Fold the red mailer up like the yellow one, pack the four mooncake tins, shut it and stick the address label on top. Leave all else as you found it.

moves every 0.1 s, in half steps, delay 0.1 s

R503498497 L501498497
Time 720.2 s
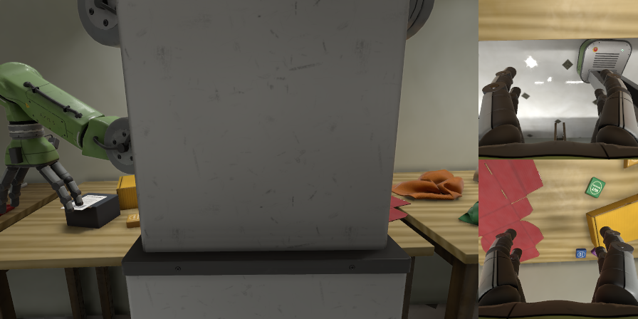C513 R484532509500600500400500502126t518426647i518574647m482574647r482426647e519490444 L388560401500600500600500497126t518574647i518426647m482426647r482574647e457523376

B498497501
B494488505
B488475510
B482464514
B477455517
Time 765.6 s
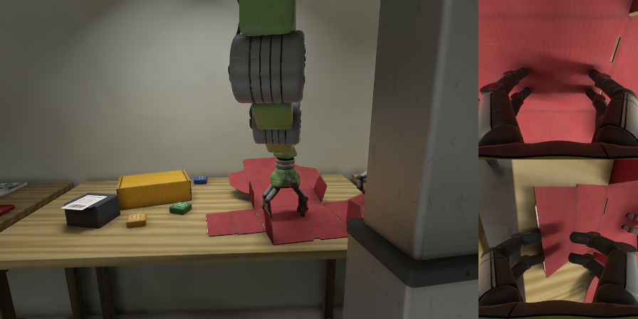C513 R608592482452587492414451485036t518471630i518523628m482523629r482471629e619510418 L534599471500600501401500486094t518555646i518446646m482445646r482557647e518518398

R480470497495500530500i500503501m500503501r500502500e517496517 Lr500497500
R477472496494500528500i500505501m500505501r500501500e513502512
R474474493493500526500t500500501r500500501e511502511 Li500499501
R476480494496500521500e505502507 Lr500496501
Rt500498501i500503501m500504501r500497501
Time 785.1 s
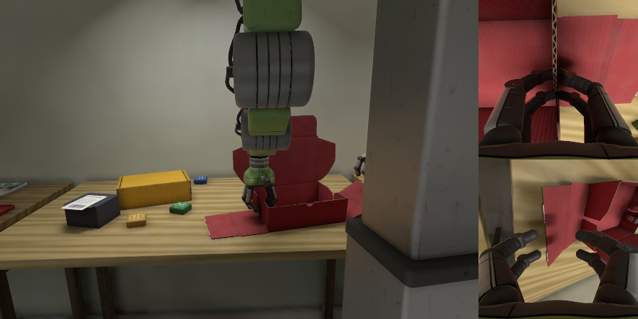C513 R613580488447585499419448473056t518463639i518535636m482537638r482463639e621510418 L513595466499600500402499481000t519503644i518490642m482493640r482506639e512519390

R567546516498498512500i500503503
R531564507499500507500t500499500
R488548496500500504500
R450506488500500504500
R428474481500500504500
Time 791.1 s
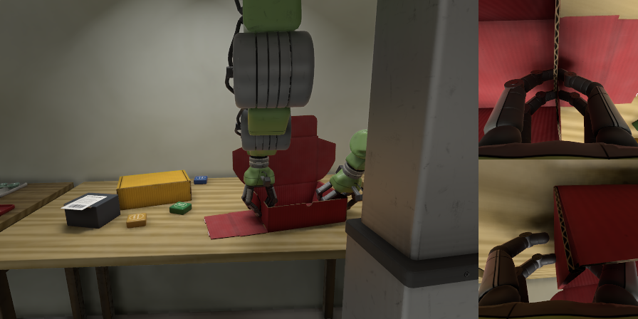C513 R574597477475587541406487470033t518481629i518530637m482524629r482489629e609521379 L513596466499600500402499481000t519502644i518490642m482493640r482506639e512519390

R500496500499496507500t500503499i500492496m500492497r500507497
R500498500500496504500t500503499i500492496m500491497r500508496
R501498497i500491496r500509495
Rm500490496r500510495
Rt500502499i500490496r500511494
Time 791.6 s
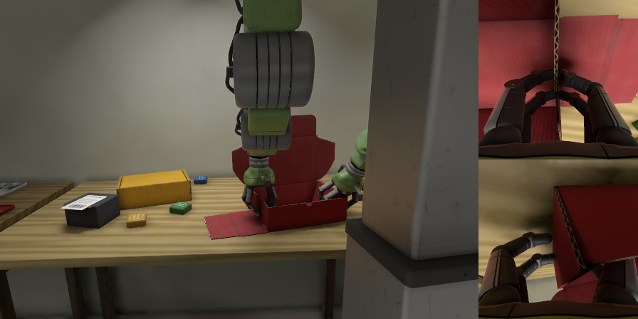C513 R574596477471587540407483468026t518485627i518528635m482523630r482489629e609521380 L513595466499600500402499481000t519502644i518490642m482493640r482506639e512519390

Ri500489496m500489495r500512494
Rt500502499i500488495m500488494r500512493
Ri500488495r500513493
Rt500502500i500487495m500487494r500514492
R499500498499498503500t500502500i500486495m500486493r500515492
R499500498498496505500t500502499i500485494r500516491
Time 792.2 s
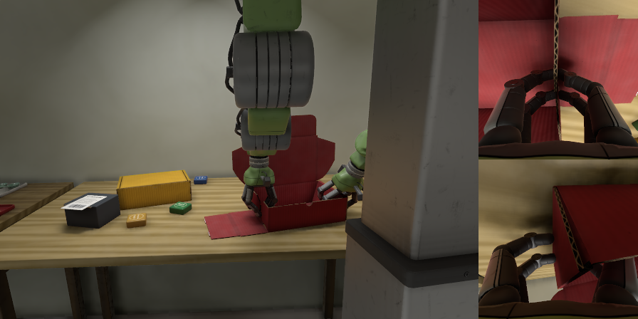C513 R574597477470587540407482468022t518488626i518526635m482522629r482489629e609521380 L513595466499600500402499481000t519502644i518490642m482493640r482506639e512519390

R502498499499494507500i500485494m500485492r500517490
R499498498499494509500t500502499m500485492
R499498498t500502499i500485493m500485492r500517490
R499498498499496503500i500485493m500485491r500518489
Rt500503499m500485491r500519489
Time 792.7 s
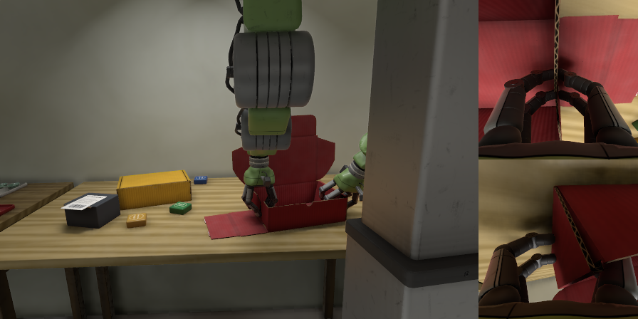C513 R574597477464585538409477466016t518489625i518521634m482519628r482489628e609521380 L513595466499600500402499481000t519502644i518490642m482493640r482506639e512519390

Ri500486493m500485491r500519488
Rt500503499m500485492r500519488
Rm500485492r500519488
Rt500503498r500520487
Ri500492496
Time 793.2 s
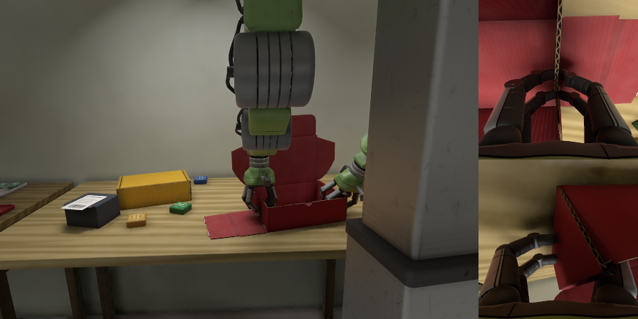C513 R574597477464585538409477466006t518492624i518514631m482515627r482492627e609521380 L513595466499600500402499481000t519502644i518490642m482493640r482506639e512519390

R497498499501502493500t500501500i500496499m500492497r500511494
R499500498505508481500t500499500i500500501m500499500r500501500
R500500500507512476500i500502500m500501500r500499500
R500500500506512478500t500497501i500502500m500502500r500498500
R498500501504510483500t500497501i500503500m500503500r500497500
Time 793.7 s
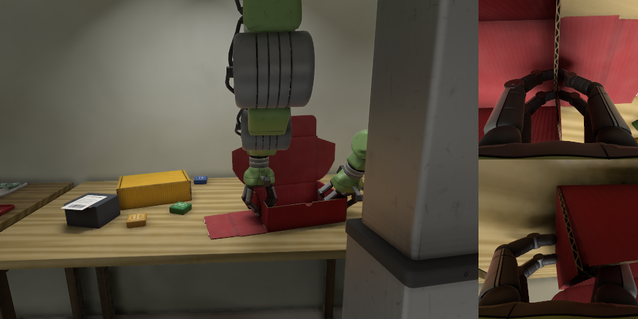C513 R575597477481588543404493472009t518491624i518516632m482516627r482491628e609521379 L513595466499600500402499481000t519502644i518490642m482493640r482506639e512519390

R498502501504508483500t500496501i500503500m500503500r500497500
R500502500504506488500t500492502i500507499m500507501r500489501
R499502498502504495500t500491504m500506502r500489502
R501500497t500492504i500504499m500504503r500490502
Rt500494503m500501502
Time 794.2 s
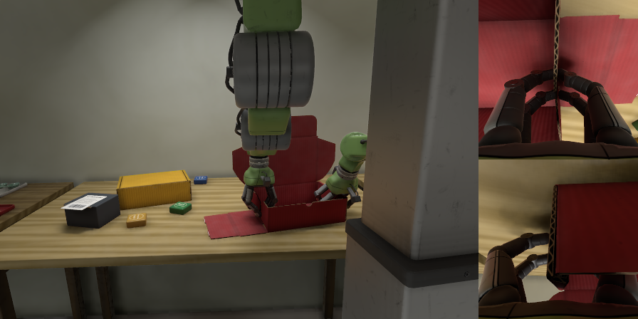C513 R575598478490588546403501477026t518481629i518523631m482523629r482480629e609521380 L513596466499600500402499481000t519502644i518490642m482493640r482506639e512519390

Rr500497501
Rt500498501m500499501
hold
hold
R501498497
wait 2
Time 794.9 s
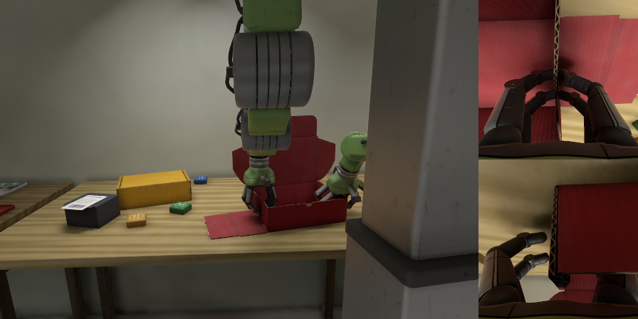C513 R575597477490588546403501477030t518477630i518523631m482523631r482477630e609521380 L513596466499600500402499481000t519502644i518490642m482493640r482506639e512519390

hold
R500496500t500505500i500495500m500495500r500505500
R500492500
Rt500505500i500495500m500495500
Rt500503500i500495500m500495500r500505500
Ri500495500m500495500r500505500
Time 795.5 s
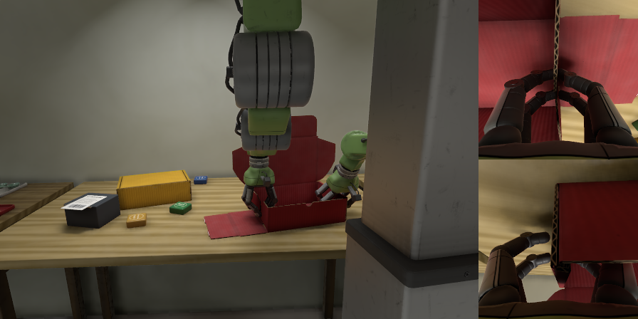C513 R575597477490588546403501477020t518482630i518518631m482518631r482482630e609520380 L513596466499600500402499481000t519502644i518490642m482493640r482506639e512519390

Rt500502500i500495500m500495500
R501498497498496505500t500503500i500499499m500500499r500505500
R501496497496492512500t500504500i500500499m500501499r500505500
R501494497496492517500t500504500r500505500
R501494497496492517500t500504500r500505500
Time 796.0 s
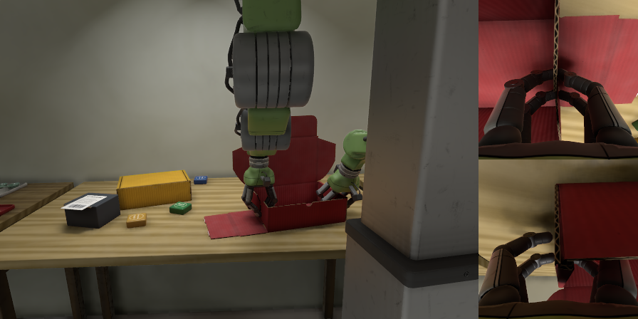C513 R575596477484588544404495474013t518486631i518516631m482516630r482489630e609520379 L513596466499600500402499481000t519502644i518490642m482493640r482506639e512519390

R501496497497492514500t500504500r500505500
R502496499498492512500t500504500r500502500
R502496499499494509500t500503500r500499500
Rt500503500
R499498498499500503500t500504500
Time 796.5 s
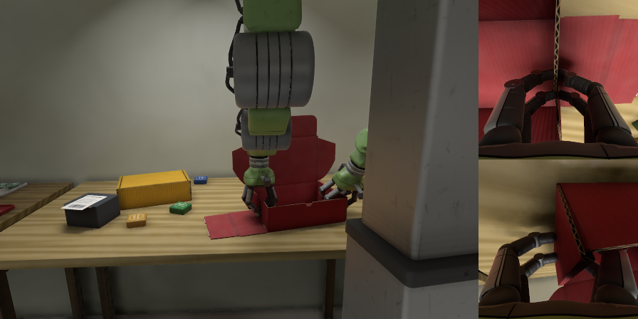C513 R575595477471587541407484468009t518492631i518517631m482517631r482491631e609520379 L513596466499600500402499481000t519502644i518490642m482493640r482506639e512519390

Rt500502498i500494497m500495498r500506497
Rt500510492i500482489m500483490r500518488
R499500498t500516485i500472480m500473481r500526479
R499500498t500518484i500471478m500471478r500528476
Rm500472479
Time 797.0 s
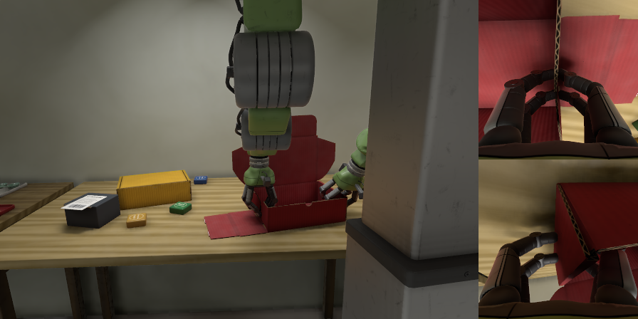C513 R575596477471587540407483468005t518493630i518514630m482515629r482493629e609520379 L513596466499600500402499481000t519502644i518490642m482493640r482506639e512519390

R499502498501500497500t500515488i500476484m500476484r500524482
R500510500503504492500t500511491i500481489m500481489r500519487
R501516502506508487500t500508494i500485492m500486492r500515491
R499520498506510483500t500507495i500488494m500488494r500513493
R501526497505510481500t500506496i500490496m500490495r500511494
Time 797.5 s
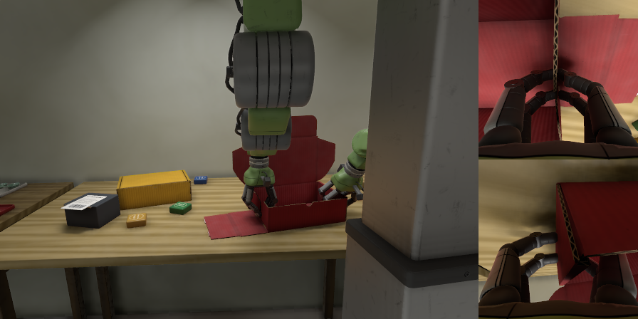C513 R575596478480587545404493473005t518493629i518514629m482514629r482493629e609521379 L513596466499600501402499481000t519502644i518489642m482493640r482506639e512519390

R501530497504512479500t500505497i500491497m500491496r500510495
R503536497504512479500t500504498i500492498m500492498r500509496
R503538497503510481500i500493498m500493498r500508497
R505534496503508486500t500503499r500507497
R505530496i500494498m500494498
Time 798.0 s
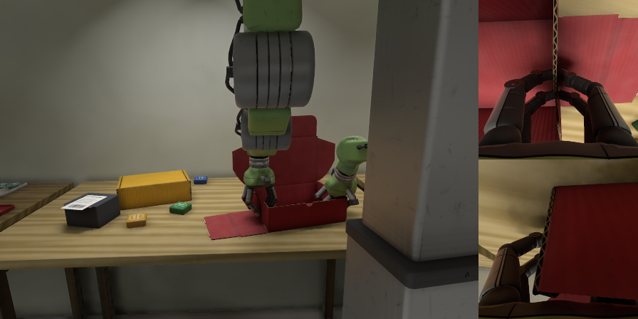C513 R575599478500586552402510482005t518493628i518514629m482514628r482493629e609522381 L513596466499600500402499481000t519502644i518489642m482493640r482506639e512519390

R504530494
R504530494r500507497
hold
Rm500495499
R507528495i500495499
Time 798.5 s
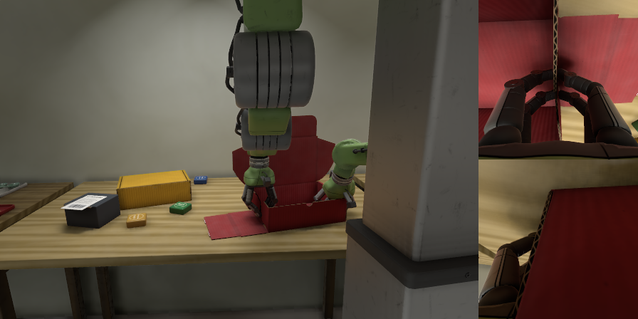C513 R575600478501586552402512483006t518492629i518513628m482514628r482492629e608522382 L513596466499600500402499481000t519502644i518489642m482493640r482506639e512519390

hold
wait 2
R506532493
R506538493
R506538493
hold
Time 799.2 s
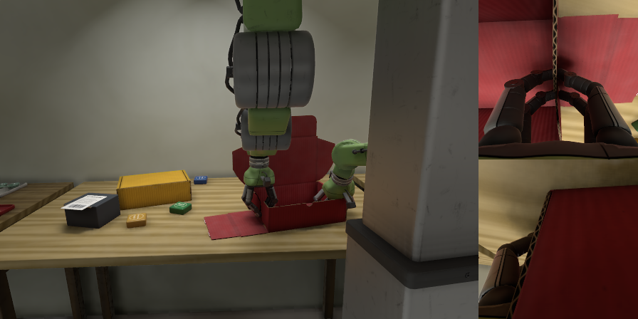C513 R575600478502586552402512484006t518491629i518513627m482513628r482492629e608522382 L513596466499600501402499481000t519502644i518489642m482493640r482506639e512519390

hold
R509542494
R509548494
hold
hold
hold
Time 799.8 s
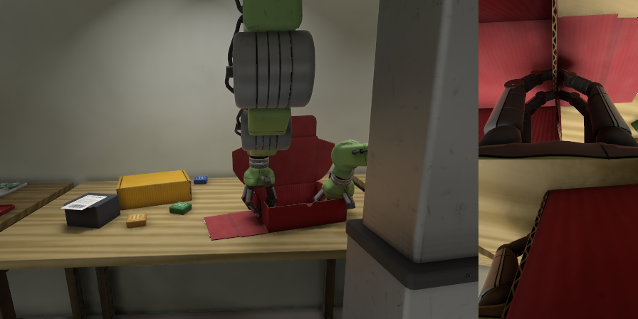C513 R574601478501586551402511484005t518490629i518512626m482513628r482491629e608522383 L513596465499600501402499481000t519502644i518489642m482493640r482506639e512519390

R510552492
R510556492
hold
hold
R512532493 Lt500500499i500510496m500507497r500493497
R512512491 L500504504t500501500i500501500m500501500r500499500
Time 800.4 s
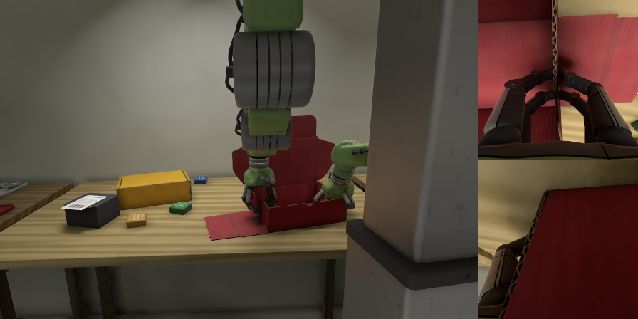C513 R574601478501586551402511484006t518490630i518511625m482512628r482491629e608522383 L513596465499600501402499481000t519503644i518490642m482493640r482506639e512519390

R510508492 L501502504i500499500m500499500r500501500
L501492502t500499500i500497500m500499500r500502500
L501454502t500500501i500497500m500498500r500502500
L496416500502500499500t500504502i500497499m500497499r500503499
L467422487502498495500t500530504i500493493m500491494r500510494
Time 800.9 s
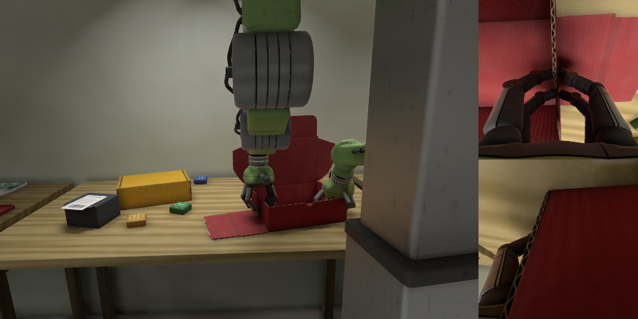C513 R575600478502586551402512484006t518491630i518513627m482513629r482492630e608522382 L513589466500600500402500481003t519505646i518487642m482490641r482509640e511516389

L433450477501496491500t500535502i500490491m500488492r500513493
L409484472501494487500t500532500i500487492m500485493r500516494
L402512470501494487500t500517498i500486495m500484496r500516497
L408540474503496490500r500511498
L416560479502498495500m500494499
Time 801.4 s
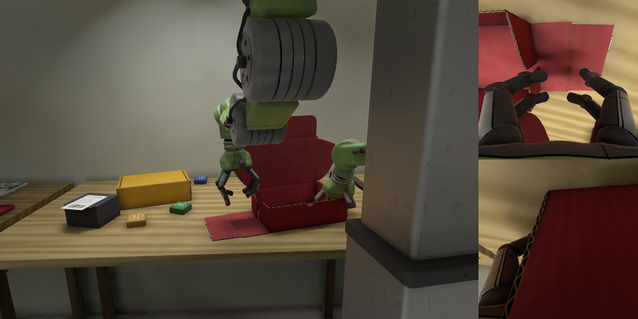C513 R575600478502586551402512484006t518491630i518513627m482514629r482492630e608522382 L490584459511599503403511477057t519544648i518471632m482471632r482528632e506516384

L423570479500500496500t500500499i500498499m500498499
L431570482t500497498
L459554488t500497497m500500499
L488534496501500502500t500497496
L504526500t499498495
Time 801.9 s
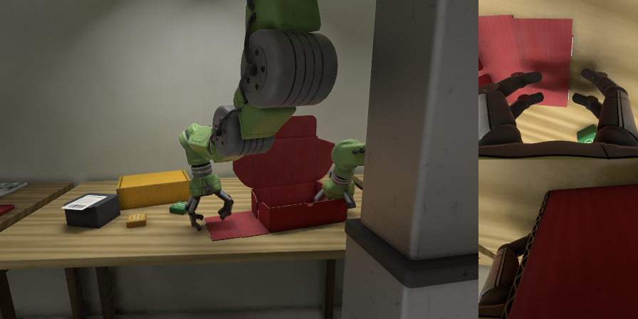C513 R575600478502586551402512484006t518491630i518513627m482514629r482492630e608522382 L476599456514599503404514477056t519541644i518469631m482470631r482531631e501521387

L508530499t499499496
L509528501t499501498
Lt500498498
L509518501
hold
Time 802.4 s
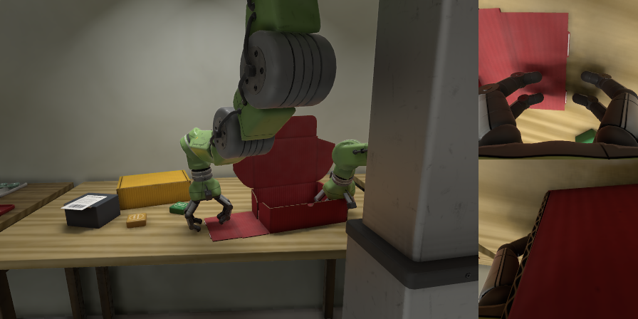C513 R575600478502586552402512483006t518491631i518513627m482514629r482492630e608522382 L475601456511599502403511477055t519540636i518469631m482470631r482531631e501521387

L508510499
L508492488502496495500
L508478477503494497500
L505486485502496499500t500500502
R506510498 L505508496t500498501
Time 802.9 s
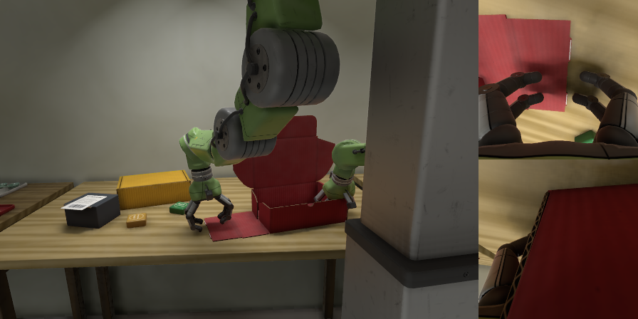C513 R575600478502586551402512483006t518491630i518513627m482514629r482492630e609522381 L477599453513599504404513475053t519538637i518469631m482470631r482531631e502521383

L504522500t500497499
L503522501t500497497
L504516500t500498497
Lt500498498
Lt500498499
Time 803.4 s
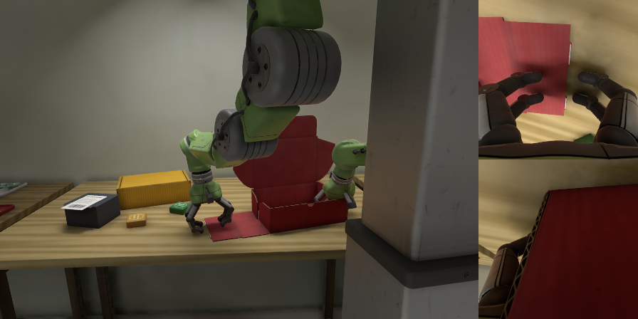C513 R575600478502586551402512483006t518491630i518513627m482514629r482492630e608522381 L477602453512599503404513474050t519535633i518469631m482470631r482531631e502522384

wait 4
Lt500499500
Lt500498500
Lt500498499
hold
Lt500499499
L509504501t500498499
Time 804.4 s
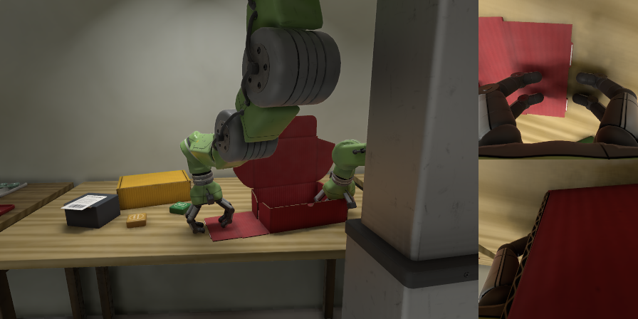C513 R575600478502586551402512483006t518491630i518513627m482514629r482492630e609522381 L477603453513599504404513474047t519532630i518469631m482470631r482531631e502522384

L515506500t500498500i500503499m500503499r500497499
L518506502t500497500i500507498m500506498r500494498
L519504503t500496500r500494499
Lt500497500i500503499m500503499r500497499
L509500501501498497500t500501501i500495501m500495501r500502501
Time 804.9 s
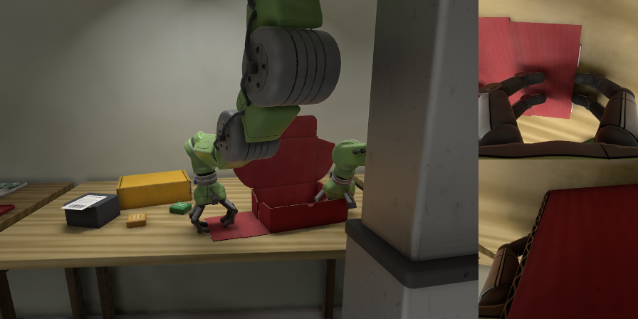C513 R575600478502586551402512483006t518491631i518512627m482513629r482492630e608522381 L480603453512599504404513474038t519529630i518475629m482475629r482529629e503522383

L506494500501498493500m500495502r500502502
L506484500503500486500t500501501
L504476500506500478500r500501501
L502470499508500471500m500499500
L503468501508500467500t500498500i500503499m500503499r500497499
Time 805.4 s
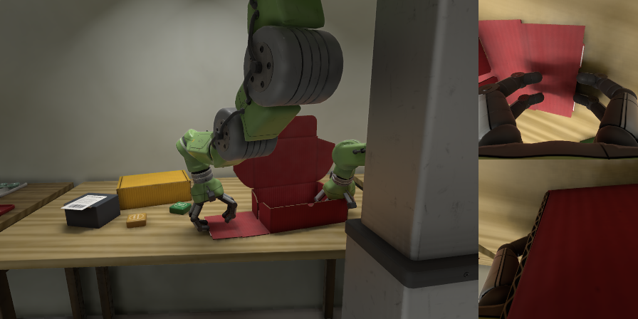C513 R575600478502586551402512483006t518491631i518512627m482513629r482492630e609522381 L481598454528596508408529474048t519533632i518470630m482470631r482532631e501521384

L504466500508500467500t500495499i500507498m500507498r500493498
L509466501508500467500m500506498r500493498
L514468503509500468500
L517470504509500468500t500496499i500502500m500502500
L519470505508502471500
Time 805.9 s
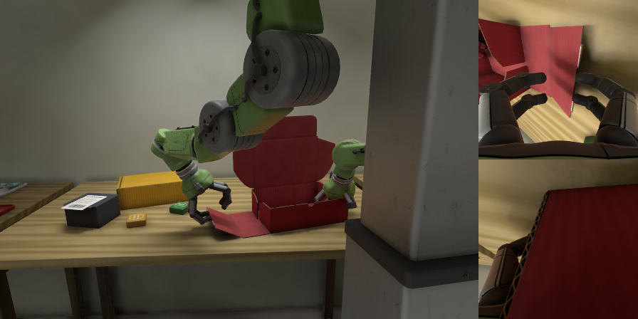C513 R575600478502586551402512483006t518491631i518512627m482513629r482492630e609522381 L483588454557581516422559479037t519530630i518476629m482476629r482529630e495517386

L524472506507502474500i500498501m500498501
L526476507506500476500i500497501m500497501r500498500
L517484504t500501501i500494502m500494502r500503502
Lt500502500i500494501m500494501r500504501
Lt500502500
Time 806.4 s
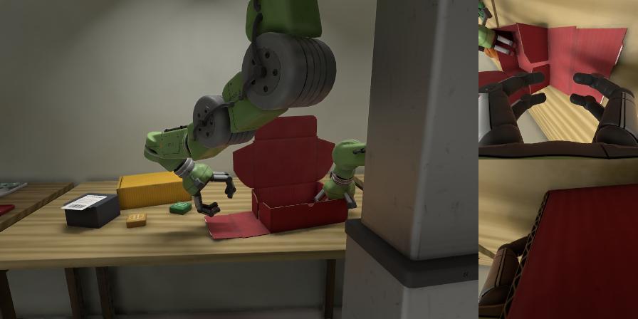C513 R575600478502586551402512483006t518491631i518512627m482513629r482492630e609522381 L487583455566572518430569481041t519529631i518472630m482472631r482529631e493516387

Lm500498500
hold
hold
L502500499
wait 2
L492510497495500515500
L483520494492500529500
L478524494491500536500
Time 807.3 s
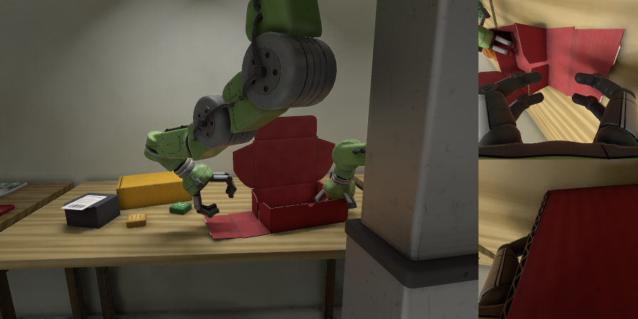C513 R575600478502586551402512483006t518491631i518512627m482513629r482492630e609522381 L485585455561577517425563479045t519530630i518469630m482470631r482530630e495516386

L478524494490498539500
L480524493490498539500
L483526494491500536500
L487534494491500536500
L492538497491500536500
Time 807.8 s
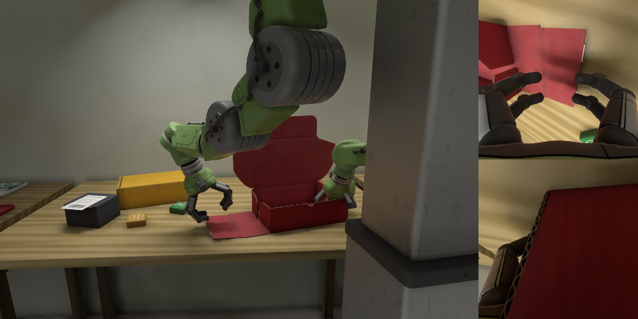C513 R575600478502586551402512483006t518491631i518512627m482513629r482492630e609522381 L479593453531595509409532474045t519530630i518469630m482470631r482530630e500519383

L497536499493500526500
L500532500496500517500
L502530499
L504526500
L510516503
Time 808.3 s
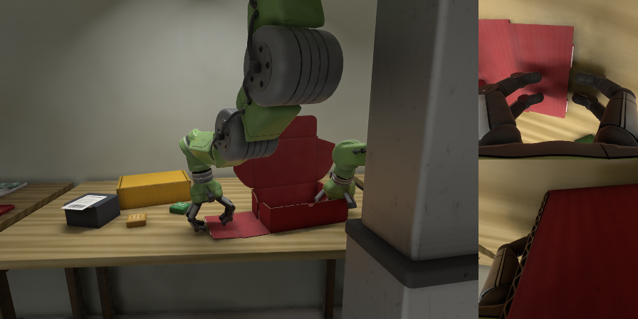C513 R575600478502586551402512483006t518491631i518512627m482513629r482492630e609522381 L478602453514599504405515473045t519530630i518469630m482470631r482530630e502522383

L516508502500500500500
L520508501t500501501r500501501
L518508502
L513508501t500501502
L510506498r500499502
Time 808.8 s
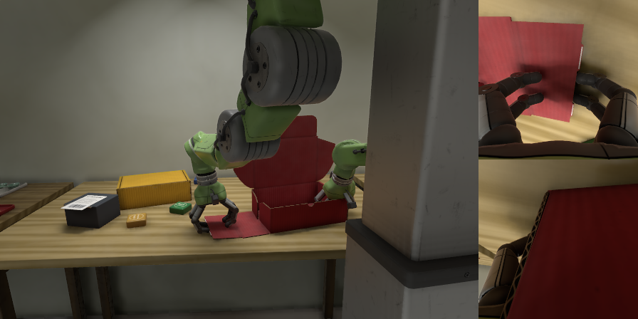C513 R575600478502586551402512483006t518491631i518512627m482513629r482492630e608522382 L480603454513599504405513473047t519532630i518469630m482470631r482532630e503522383

L508498499501500491500t500498502
L506490498503500486500
L506480498506500476500
L506472500507500469500t500496499r500496499
L504468500510500466500r500495499
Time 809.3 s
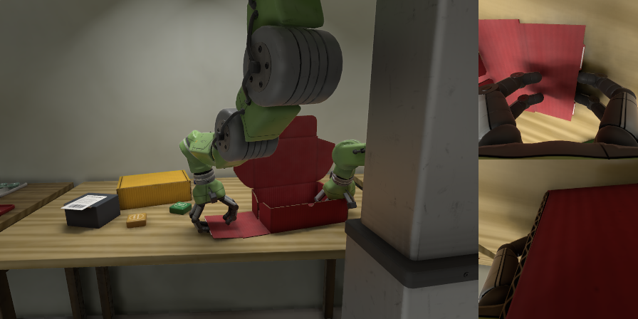C513 R575600478502586551402512483006t518491631i518512627m482513629r482492630e609522381 L481600453525597507407525474048t519533632i518469630m482470631r482534632e501521384

L507466501511500463500t500495499r500495499
L510466503509500464500r500495499
L510464503508500467500t500498499r500498499
L512466502507500469500t500500499r500501499
L514468503509500473500t500501499r500502500
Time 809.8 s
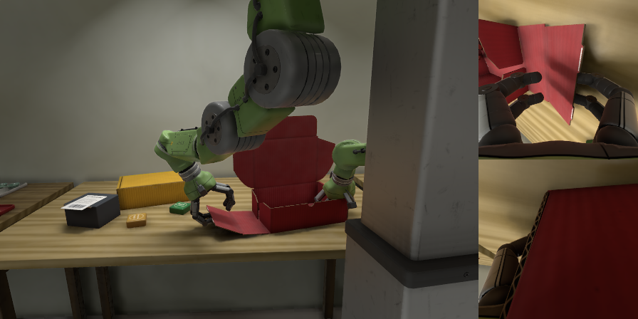C513 R575600478502586551402512483006t518491631i518512627m482513629r482492630e609522381 L484590454553583515420555478043t519529631i518469630m482470631r482529631e495517386

L517470504507500476500
L519472505506500478500t500501500
L514482503503500486500
hold
hold
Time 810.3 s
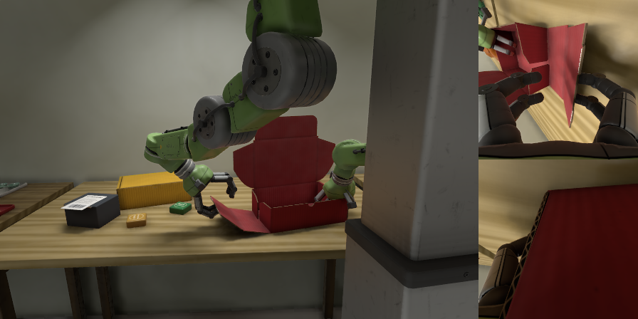C513 R575600478502586551402512483006t518491631i518512627m482513629r482492630e609522381 L487584455567572519431570481046t519531630i518469630m482470631r482531631e493516387

hold
L519498505499500503500r500499500
L536492509500500504500
L545472510500500504500t499499500
L550452512500500504500e529492482
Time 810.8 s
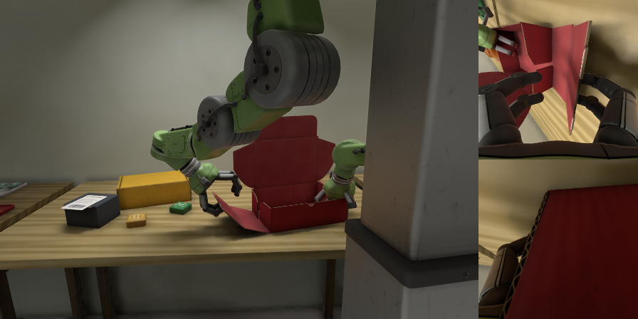C513 R575600478502586551402512483006t518491631i518512627m482513629r482492630e609522381 L495580457565574518429567480046t518531630i518469630m482470631r482531631e497515385

L555446515498500505500e529490482
L561450517499500507500
L563460518498500505500
L563470518499500503500
L551482514499500503500
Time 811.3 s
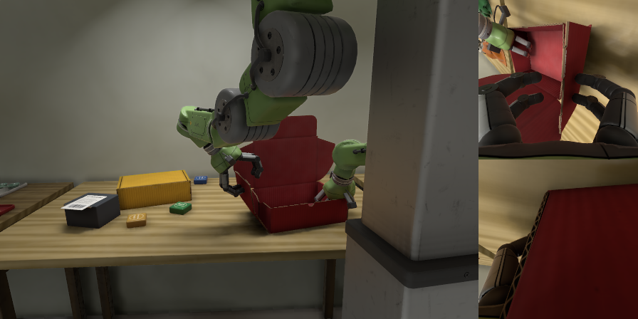C513 R575600478502586551402512483006t518491631i518512627m482513629r482492630e608522382 L509569461561578517425563479046t518531631i518469630m482470631r482530631e504513381

L533486508499500503500
L500476500498500505500t501499500
L468462491499500507500
L454456486499500509500
L454458486497500508500t501499500
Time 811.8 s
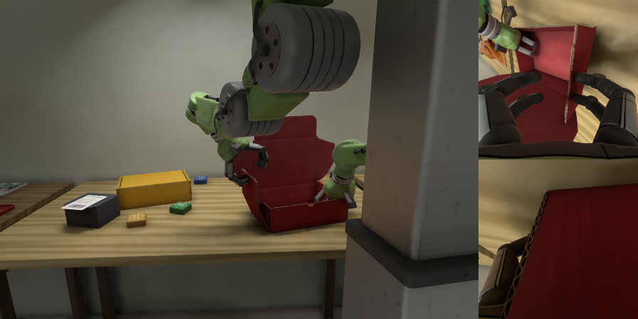C513 R575600478502586551402512483006t518491631i518512627m482513629r482492630e608522382 L507561461556581517422558478045t518530631i518469630m482470631r482530631e504509380

L471474492498502505500e493492505
Le497502503
L500500500t499501500
Lt499501500
L495504498t499503501i500498501m500498501r500502501
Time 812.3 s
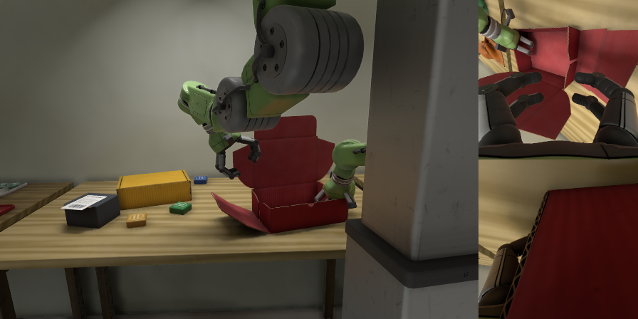C513 R575600478502586551402512483006t518491631i518512627m482513629r482492630e609522381 L503558460554583515420556478045t518530631i518469630m482470631r482530631e503508381

L466526490503500503500t500506506i500493508m500492508r500508508
L437548482509498505500t500507507
L423558479511498506500t500505506
L418560479511500506500
L418560477511500506500
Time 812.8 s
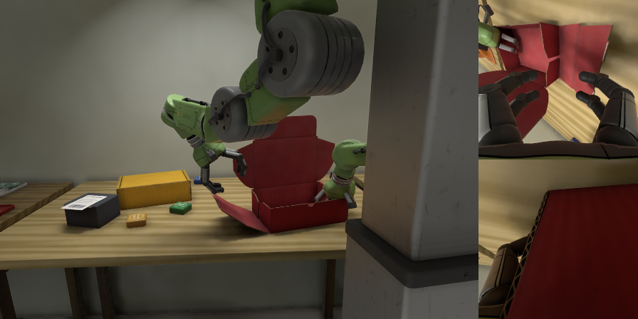C513 R575600478502586551402512483006t518491631i518512627m482513629r482492630e609522381 L485572455551583522418555483060t518537638i518462638m482462638r482538639e500514380

L418558477511500506500
L418554477507500501500
L422554477503500497500
L452562487502500495500
L488564498502500495500
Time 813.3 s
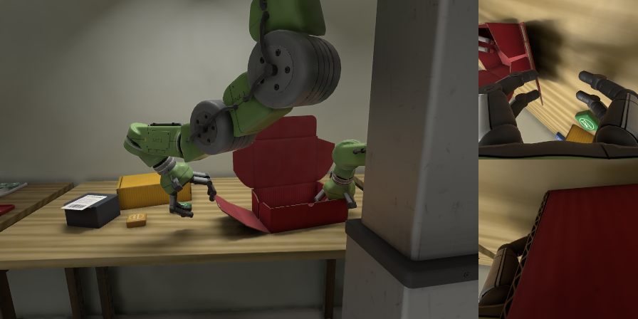C513 R575600478502586551402512483006t518491631i518512627m482513629r482492630e609522381 L467586450553581526420558486060t518538638i518462638m482462638r482538639e490519384

L531530507502500495500
L562488516503500497500
L576466519502500495500
L579464520501500493500i500499501
L577464521501502493500
